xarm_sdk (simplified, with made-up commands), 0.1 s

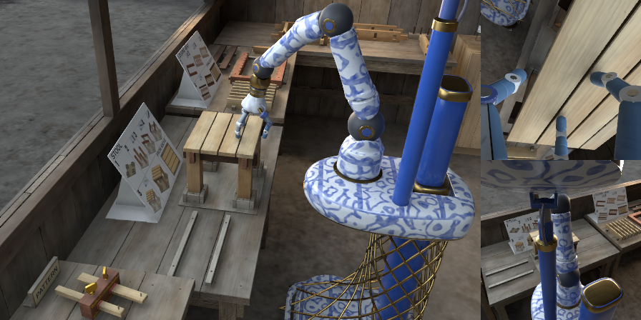R 450 -150 996, 17 0 -99, 99 -2 17, 97, tips 0 -62 147, 46 28 147, -46 28 147. Base. Camera 253 1371 1816, 12 -84 -53, -99 -16 3
arm.set_servo_cartesian([449.7, -149.9, 996.4, 170.3, -0.3, 89.1])
arm.set_gripper_position(580)
arm.move_thumb(0.0, -61.6, 146.9)
arm.move_index(46.4, 27.6, 146.8)
arm.move_middle(-46.3, 27.6, 146.8)
base.move(0.0, 0.0, 0.0)

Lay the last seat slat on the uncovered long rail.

arm.set_servo_cartesian([447.2, -149.6, 1006.8, 171.1, -0.2, 89.1])
arm.set_gripper_position(569)
arm.move_thumb(0.0, -57.0, 146.9)
arm.move_index(47.2, 27.8, 146.8)
arm.move_middle(-47.2, 27.9, 146.7)
base.move(0.0, 0.1, 0.0)
